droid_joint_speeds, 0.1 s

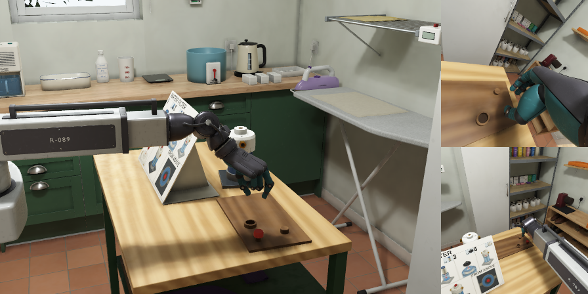R joints 12 89 79 -25 -52 48, 712 -193 133, 17 0 -99, 64 -76 11, 34, tips 15 23 122, 24 72 122, 6 73 122, -9 31 78, -18 32 70. Torso joints 677. Base. Camera 113 -1201 690, 41 84 -34, 90 -44 0

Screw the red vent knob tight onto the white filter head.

[0.19, -0.17, 0.064, 0.14, -0.09, -0.41, 0.63, 0.000, 0.000, 0.000, 0.000, 0.000, 0.000, 0.000, 0.000, 0.000, 0.000, 0.000, 0.000, 0.000, 0.000, 0.000, 0.000, 0.000, 0.000, 0.00]
